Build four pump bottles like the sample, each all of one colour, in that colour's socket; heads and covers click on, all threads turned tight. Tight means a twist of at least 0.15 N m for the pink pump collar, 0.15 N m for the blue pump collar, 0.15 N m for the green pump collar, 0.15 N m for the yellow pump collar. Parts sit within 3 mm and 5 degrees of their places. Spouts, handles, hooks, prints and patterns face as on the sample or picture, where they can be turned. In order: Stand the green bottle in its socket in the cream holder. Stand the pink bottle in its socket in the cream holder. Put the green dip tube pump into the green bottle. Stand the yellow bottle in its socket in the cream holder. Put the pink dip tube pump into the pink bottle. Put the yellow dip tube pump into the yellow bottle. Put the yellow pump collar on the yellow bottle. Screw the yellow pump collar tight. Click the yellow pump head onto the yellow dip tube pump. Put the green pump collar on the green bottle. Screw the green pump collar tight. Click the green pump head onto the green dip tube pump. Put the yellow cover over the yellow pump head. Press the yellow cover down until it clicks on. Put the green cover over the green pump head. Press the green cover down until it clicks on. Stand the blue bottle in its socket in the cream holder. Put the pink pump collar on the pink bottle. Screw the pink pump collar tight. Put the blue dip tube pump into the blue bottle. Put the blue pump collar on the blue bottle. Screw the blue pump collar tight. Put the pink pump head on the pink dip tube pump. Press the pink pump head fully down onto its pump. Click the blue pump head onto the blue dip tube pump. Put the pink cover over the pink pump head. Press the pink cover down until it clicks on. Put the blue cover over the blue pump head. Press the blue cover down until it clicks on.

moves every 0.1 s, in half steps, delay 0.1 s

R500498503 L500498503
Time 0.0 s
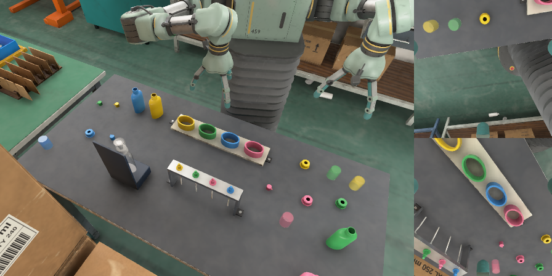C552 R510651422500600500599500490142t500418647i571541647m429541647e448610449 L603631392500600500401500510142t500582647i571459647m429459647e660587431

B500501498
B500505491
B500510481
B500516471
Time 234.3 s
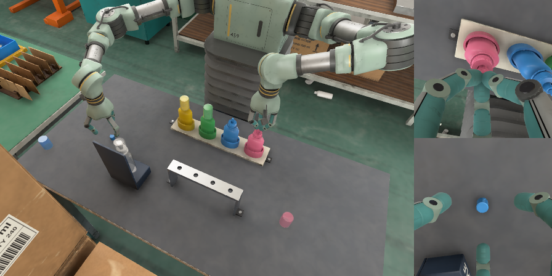C552 R406700419500600500592500539077t500453646i540523647m460523646e414630488 L548673400499600499405499468000t500507647i508496647m497497645e613589389

L505470504t500485492i480510488m515510490e503478510
L502452504t500485491i480511486m517511488
L504446505t500484491i480511486m519512487
R502494504500500500500 L504456505t500483490i479512485m519512486
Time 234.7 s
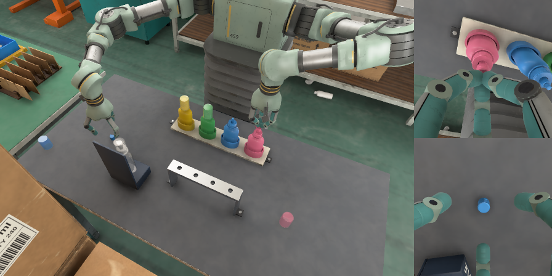C552 R406701419500600500592500539077t500453646i540523647m460523646e414630489 L548668400500600500405500468000t500506647i507497647m496496646e614586391

L503474502i478512484m520513485
L502488501t500482489i477513483m521514484
Lt500481488i476513482m522514483
Li475514481m523515482
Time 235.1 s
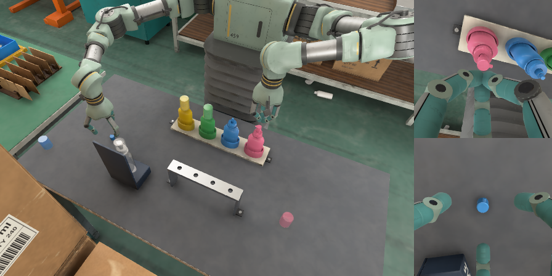C552 R406700419500600500592500539077t500453646i540523647m460523646e414630489 L548664400500600500405500468000t500506647i507497647m496496646e615583392

R503498502 Lt500482489i477512483m521513484
R503498502500498500500 L503496502t500487492i483510488m516510489
R502498504500490500500 L504490498t500502498i497502495m502501496
R503498502500480500500 L505482489t500531502i523487502m475485503
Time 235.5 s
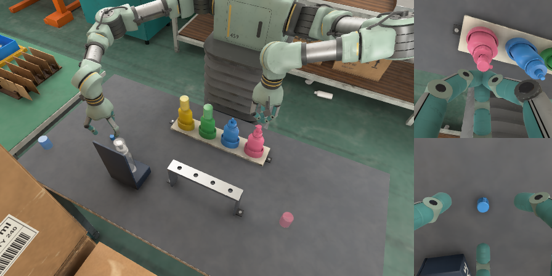C552 R406700419500600500592500539077t500453646i540523647m460523646e414630489 L548664400500600500405500468000t500507647i507497647m496497646e615583392

R504496501500458500500 L513486465t500544501i541476500m456474501
R506496499500436500500 L519498440t500542499i540476500m458476500
R506498499500410500500 L530518411t500524498i525485498m474486498
R506498499500394500500 L537536388t500510498m490495498
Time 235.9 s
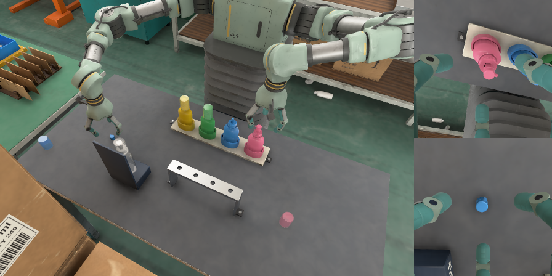C552 R406700419500600500578500563077t500453646i540523647m460523646e414629488 L550663393500600500405500468086t500552648i544476648m456474648e618583393

R506498499500382500500 L542548375i503498499
R506498499500378500500 L542556367
R504498501500382500500 L542558367
R504498501500390500500 L542558367t500499500i499500500m500501500e489560477
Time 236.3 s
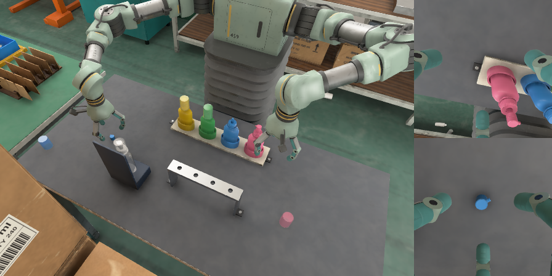C552 R407701418500600500520500598077t500453646i540523647m460523646e414627487 L557671371500600501405500468098t500558646i550472647m451471647e622590391

R504498501500404500500 L542558367e480562476
R504498501500422500500 L541558369
R504498501500444500500 L538558377
R502498501500464500500 L535556387
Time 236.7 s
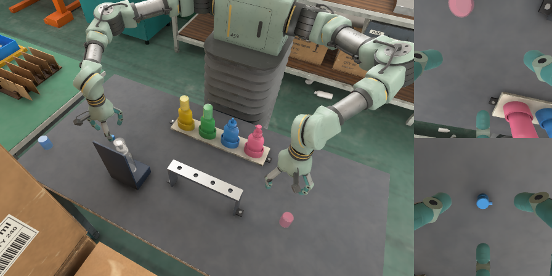C552 R407701418500600500465500594077t500453646i540523647m460523646e414625487 L564682348500600501405500468097t500557646i549472647m451472647e620600388

R502498501500482500500 L527554408
R500496503 L521548431
L512540459
L508528479
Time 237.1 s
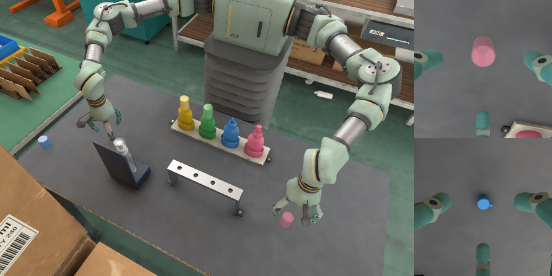C552 R407701418500600500454500589077t500453646i540523647m460523646e414625487 L568692332500600501405500468097t500557646i549472647m451472647e612609384

L504516495
hold
hold
hold
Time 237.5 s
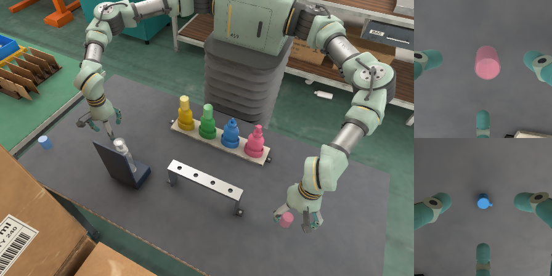C552 R407701418500600500455500589077t500453646i540523647m460523646e414625487 L569695330500600500405500468097t500557646i549472647m451472647e610612384

R502512501500494500500t500504500i496498500m503498500
R502526501500488500500t500512500i490494500m510494500
R500542503500482500500t500512500i490494500m510494500
R500548503500482500500t500512500i489494500m510494500
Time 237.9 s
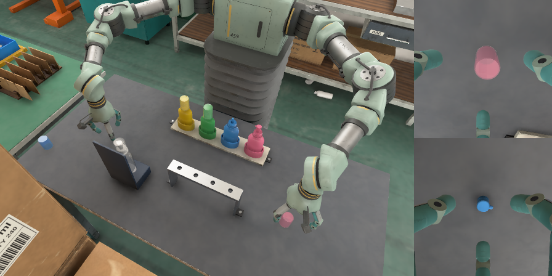C552 R407703418500600500451500587063t500461647i534520647m465520646e414626486 L569695330500600500405500468097t500557646i549472647m451472647e610612384

R500544503500484500500t500512500i489494500m510494500
R500534503500490500500t500512500i489494500m510494500
R500518503499494502500t500512500i489494500m510494500
R500508503t500512500i489494500m510494500
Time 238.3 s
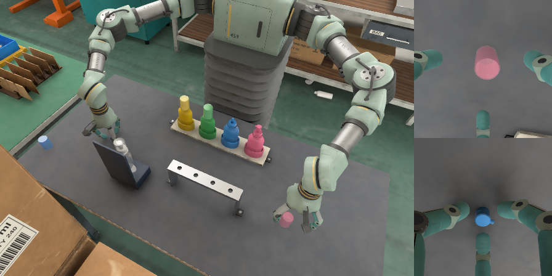C552 R407711418500600501444499583034t500476647i522512647m477513646e415630485 L569695330500600500405500468097t500557646i549472647m451472647e610612384

Rt500505500i495497500m510494500
R500500503t500505500i495497500m504498500
Rt500501500i499499500m502499500
R503494502t500511495i485492492m513493493
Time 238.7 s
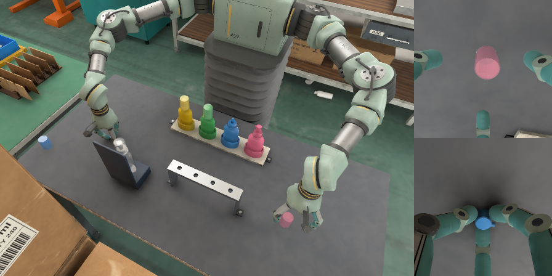C552 R407712418499600500443499582016t500485647i514508647m486508647e415631485 L569695330500600500405500468097t500557646i549472647m451472647e610612384

R503484502t500520488i475485482m524486483
R503470502t500522487i472484479m526485480
R506444502500498500500t500516491i479488486m519489487
R516418502500496500500t500514493i482490488m517490489
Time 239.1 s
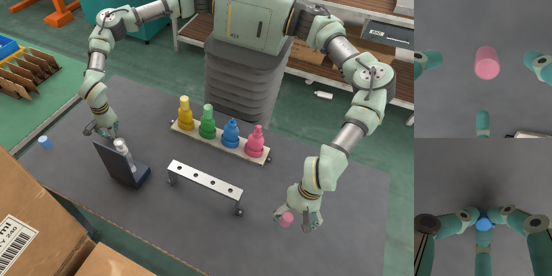C552 R407708418499600500443499582011t500487646i512507646m488507645e415628486 L569695330500600500405500468097t500557646i549472647m451472647e610612384

R537394500500492500500i481489488
R564384500500492500500m517489489
R593390498501490498500
R616404497501488498500t500517491i478488486m519488487
